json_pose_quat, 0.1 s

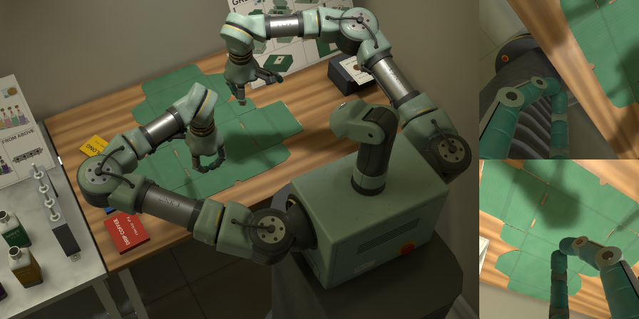R 517 54 1039, 0 0 -100, 0 100 0, 69, tips 0 -110 127, 8 4 147, -8 4 147. L 381 223 1001, 0 0 -100, 100 0 0, 70, tips 0 112 126, 7 -4 147, -7 -4 147. Base. Camera -515 502 2262, 56 -23 -80, -43 -90 -4
{"right": {"position": [0.517, 0.054, 1.039], "rotation": [0.001, 0.000, -1.000, 0.002], "gripper": 0.069, "thumb": [0.000, -0.110, 0.127], "index": [0.008, 0.004, 0.147], "middle": [-0.008, 0.004, 0.147]}, "left": {"position": [0.381, 0.223, 1.001], "rotation": [0.001, 0.707, 0.708, -0.001], "gripper": 0.070, "thumb": [0.000, 0.112, 0.126], "index": [0.007, -0.004, 0.147], "middle": [-0.007, -0.004, 0.147]}, "base": [0.000, 0.000, 0.000]}

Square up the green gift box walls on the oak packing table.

{"right": {"position": [0.518, 0.054, 1.039], "rotation": [0.001, 0.000, -1.000, 0.001], "thumb": [0.000, -0.111, 0.126], "index": [0.007, 0.004, 0.146], "middle": [-0.007, 0.004, 0.146]}, "left": {"position": [0.381, 0.222, 1.001], "rotation": [0.000, 0.707, 0.707, -0.001], "gripper": 0.069, "index": [0.007, -0.004, 0.146], "middle": [-0.007, -0.004, 0.146]}, "base": [-0.003, 0.037, 0.021]}
